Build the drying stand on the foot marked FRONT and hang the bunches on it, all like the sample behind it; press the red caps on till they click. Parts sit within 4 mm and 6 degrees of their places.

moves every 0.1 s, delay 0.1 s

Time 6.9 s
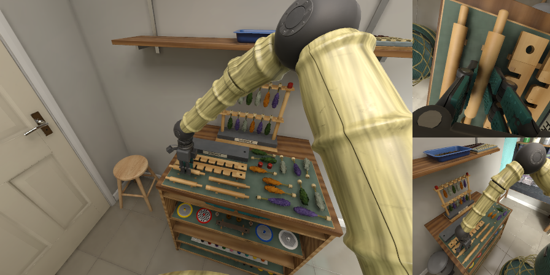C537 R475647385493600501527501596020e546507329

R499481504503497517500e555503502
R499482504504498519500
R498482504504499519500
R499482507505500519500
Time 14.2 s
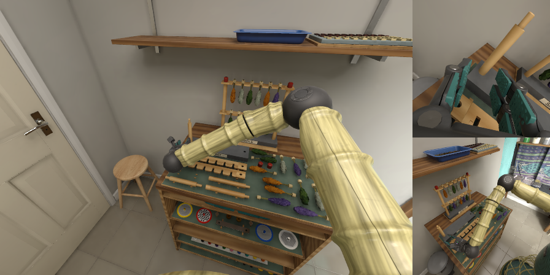C537 R470639417506538592596473505043e565551348

R498502485485490493500
R499502485485490493500e509478493
R499502484486490493500
R500501484487490493500
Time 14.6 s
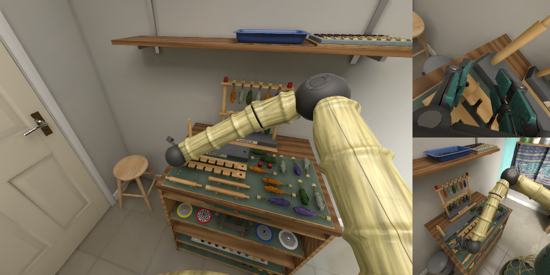C537 R469640411498557582591466526043e569543345

R500502484486490494500
R500501484486490494500
R500502483486489493500
R500502483486489493500
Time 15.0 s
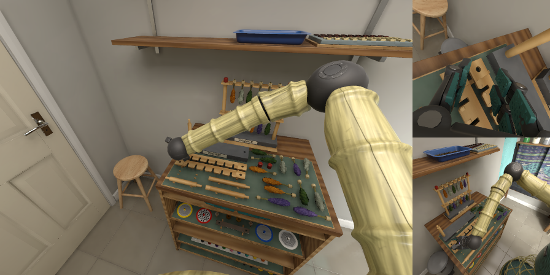C537 R469641403492573568582465546043e572535342

R500502482486490493500
R501501482486490494500
R501501482486489494500
R501502482487489494500
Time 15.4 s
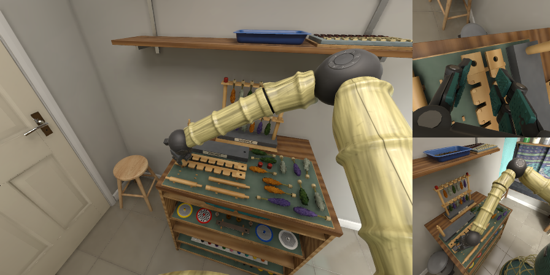C537 R470642396491586551570469565043e573529339

R501502481487489494500
R501502480486489494500
R502502480486489494500
R502502479487488494500
